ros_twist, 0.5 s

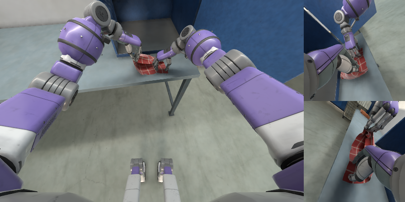R 629 -61 819, 0 5 -100, 6 100 5, 40, tips 15 20 125, 21 74 125, 4 74 125, -13 75 122. L 601 85 918, 0 0 -100, -34 94 0, 0, tips 14 -42 125, 23 -48 125, 4 -49 127, -13 -47 122. Base. Head 0 62. Camera 154 0 1284, 47 0 -88, 0 -100 0

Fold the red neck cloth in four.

right_twist: {linear: {x: 0.000, y: 0.002, z: -0.008}, angular: {x: 0.00, y: 0.00, z: 0.00}}
right_gripper: {position: 0.039}
right_thumb: {thumb_x: 0.000, thumb_y: 0.000, thumb_z: 0.000}
right_index: {index_x: 0.000, index_y: 0.000, index_z: 0.000}
right_middle: {middle_x: 0.000, middle_y: 0.000, middle_z: 0.000}
right_ring: {ring_x: 0.000, ring_y: 0.000, ring_z: 0.000}
left_twist: {linear: {x: 0.000, y: 0.000, z: 0.000}, angular: {x: 0.00, y: 0.00, z: 0.00}}
left_gripper: {position: 0.000}
left_thumb: {thumb_x: 0.000, thumb_y: 0.000, thumb_z: 0.000}
left_index: {index_x: 0.000, index_y: 0.000, index_z: 0.000}
left_middle: {middle_x: 0.000, middle_y: 0.000, middle_z: 0.000}
left_ring: {ring_x: 0.000, ring_y: 0.000, ring_z: 0.000}
cmd_vel: {linear: {x: 0.000, y: 0.000}, angular: {z: 0.000}}
head: {pan: 0.00, tilt: 0.00}
